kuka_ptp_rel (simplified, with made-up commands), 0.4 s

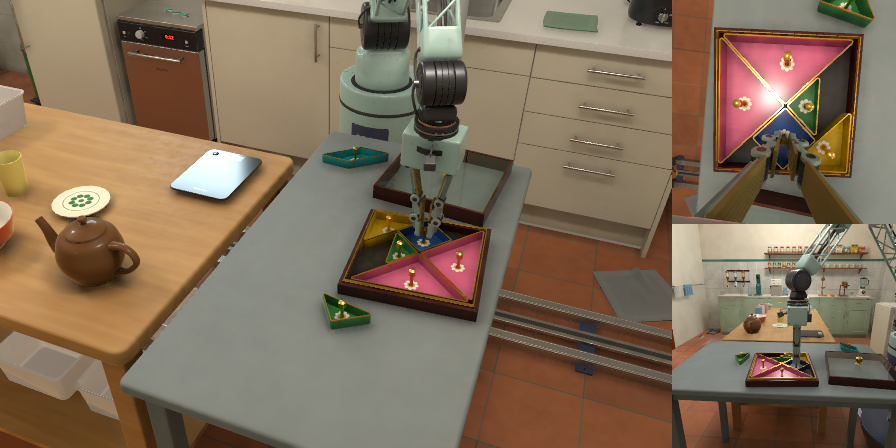R joints -25 38 103 0 39 26, 720 330 66, 0 0 -100, -1 -100 0, 14. Torso joints 52. Camera 1854 556 892, -75 -29 -59, -37 93 1

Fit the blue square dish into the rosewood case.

PTP_REL {A1 0.00, A2 0.05, A3 -0.05, A4 0.01, A5 0.06, A6 -0.01}
GRIP(27.1)
